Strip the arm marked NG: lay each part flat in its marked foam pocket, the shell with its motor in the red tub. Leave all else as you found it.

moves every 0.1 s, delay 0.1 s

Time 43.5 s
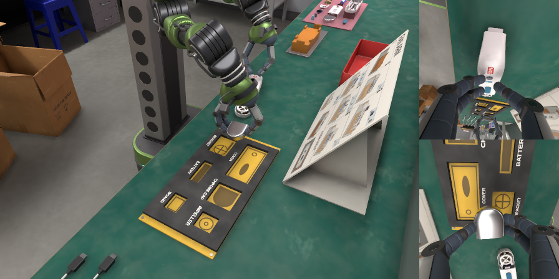C542 R514638403502600505410500543044t500470644i512531646m488532646e469596489 L535638485482586452595502468014t500516646i512485647m488486646e511600602

R487502436497504501500 L503501516493500500500
R488502436497504501500 L501500508
R488504438497505501500
R489507443497505501500
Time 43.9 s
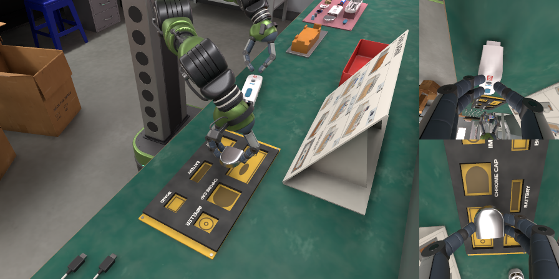C542 R509639380501600502412500547044t500470644i512531646m488532646e472589471 L536638489482583447595500468014t500516646i512485647m488486646e510600608

R491516457497504501500
R494524473
R497525489
R499520497
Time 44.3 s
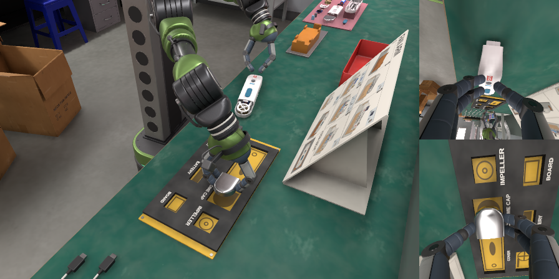C542 R507647368500600501414500550044t500470644i512531646m488532646e472582461 L536638489482583447595500468014t500516646i512485647m488486646e509600608

R500512501t500540481
hold
hold
hold
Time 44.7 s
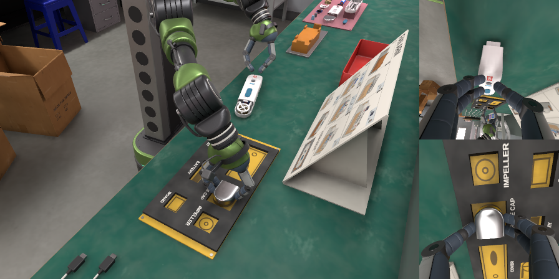C542 R507650368500600500414500551044t500470644i512531646m488531646e473582460 L536638489482583447595500468014t500516646i512485647m488486646e510600608

hold
hold
hold
L500500501
L501500500
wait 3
